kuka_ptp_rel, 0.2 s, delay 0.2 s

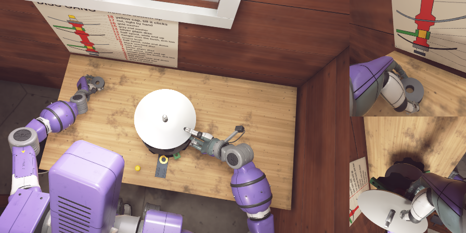R joints 28 76 7 121 114 -66 134, 439 -215 335, 33 94 -7, -2 -7 -100, 24, tips 15 27 124, 24 67 125, 6 67 125, -10 40 66. L joints 87 38 -96 62 13 -34 141, 678 270 14, 44 -36 -82, -64 -77 0, 41, tips 16 -8 125, 16 -83 125, 6 -45 63, -10 -43 56. Torso joints 392. Base. Camera 219 -202 1349, 25 4 -97, 17 -99 0

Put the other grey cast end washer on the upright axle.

R: PTP_REL {A1 -5.76, A2 -4.87, A3 10.32, A4 -1.48, A5 -0.89, A6 -7.33, A7 -2.42}
R: GRIP(53.4)
R: SET_thumb({thumb_x 0.0, thumb_y -11.1, thumb_z 0.0})
R: SET_index({index_x 0.0, index_y 11.2, index_z 0.0})
R: SET_middle({middle_x 0.0, middle_y 11.2, middle_z 0.0})
L: PTP_REL {A1 4.41, A2 2.92, A3 -1.17, A4 8.04, A5 3.70, A6 -5.62, A7 -1.65}
L: GRIP(26.0)
SET_torso({t1 1.1})
